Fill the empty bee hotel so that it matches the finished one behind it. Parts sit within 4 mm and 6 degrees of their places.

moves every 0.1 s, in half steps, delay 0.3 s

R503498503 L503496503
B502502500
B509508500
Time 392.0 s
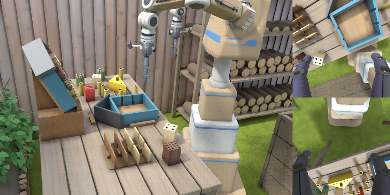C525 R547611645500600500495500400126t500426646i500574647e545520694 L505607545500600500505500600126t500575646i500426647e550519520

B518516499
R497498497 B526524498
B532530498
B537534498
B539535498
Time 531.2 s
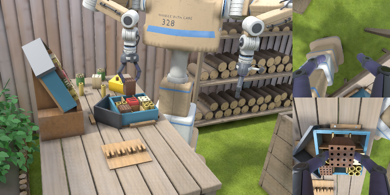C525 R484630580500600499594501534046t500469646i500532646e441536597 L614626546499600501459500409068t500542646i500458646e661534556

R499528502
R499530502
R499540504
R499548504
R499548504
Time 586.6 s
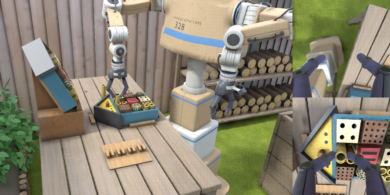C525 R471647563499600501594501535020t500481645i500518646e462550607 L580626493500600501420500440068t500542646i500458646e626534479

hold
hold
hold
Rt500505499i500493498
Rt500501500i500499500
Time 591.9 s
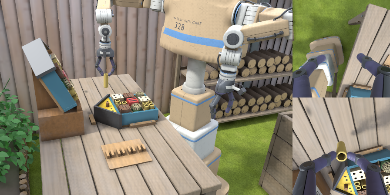C525 R454631604500600499600500496020t500482646i500519646e447538651 L580626493500600501420500440068t500542646i500458646e625534479

R562496408500528500500e527488389
R562496409500530500500e533500395
R561498411498530499500e538508403
R552498425498524499500e539502418
R539498444498518499500e535492438
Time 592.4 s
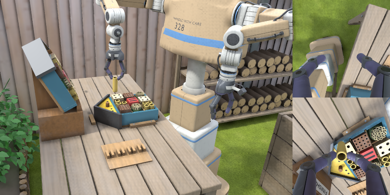C525 R469629579499600500596501471020t500482646i500519646e452535624 L580626493500600501420500440068t500542646i500458646e626534479

R522496468498510499500e523490464
hold
hold
hold
R500514506
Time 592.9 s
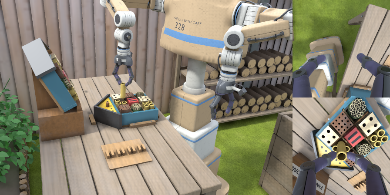C525 R478629566500600500591500458020t500482646i500519646e459534610 L580627493500600501420500440068t500542646i500458646e626534479

R500528506
R499532502
R496526499
R498524499
R499522502498502499500
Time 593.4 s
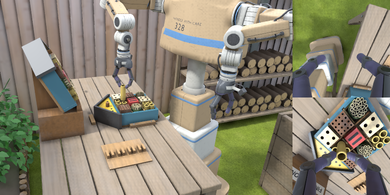C525 R477633566500600500591500458020t500482646i500519646e459538610 L580626493500600501420500440068t500542646i500458646e626534479

R501530503
R501542503
R501556503
R501558504
R501538504
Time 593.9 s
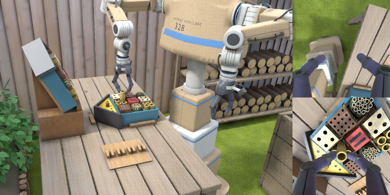C525 R477642566500600499591499458020t500482646i500519646e460544609 L580626493500600501420500440068t500542646i500458646e626534479

hold
hold
hold
Rt500505498i500492498
R499496502t500499500i500499500
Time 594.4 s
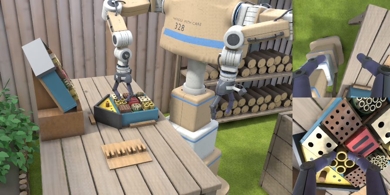C525 R477650566500600499591499458020t500482646i500519646e461550608 L580626493500600501420500440068t500542646i500458646e626534479

Rt500498500i500502500
R499492504t500497500i500503500
R500470506
R499444510e492456510
R493424527t500497500i500500499
R486416546i500500499
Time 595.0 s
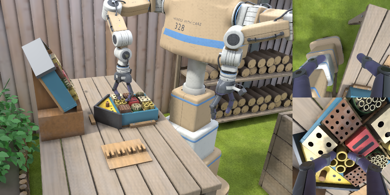C525 R477649566500600499591499458025t500481645i500522646e460548608 L580626493500600501420500440068t500542646i500458646e626534479

R477436570503500499500i500501500
R471458589i500501501
R467480601t500499501
R466492602
R466498602
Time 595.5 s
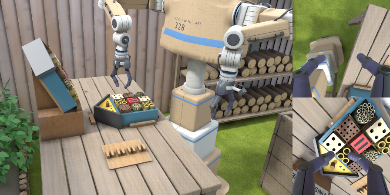C525 R473632576500600499591500458029t500477645i500523646e453536622 L580626493500600501420500440068t500542646i500458646e626534479

R465498604e486496599
R466498602
R470498597
R473498584
R479498565
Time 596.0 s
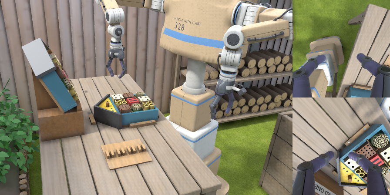C525 R464631603500600499591499458030t500476646i500523647e448535650 L580626493500600501420500440068t500542646i500458646e626534479

R489498538
hold
hold
hold
hold
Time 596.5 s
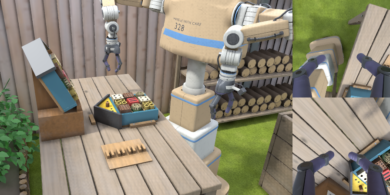C525 R459631619501600499591499458030t500476646i500523647e449537666 L580626493500600501420500440068t500542646i500458646e626534479

hold
R504498501
hold
hold
hold
hold
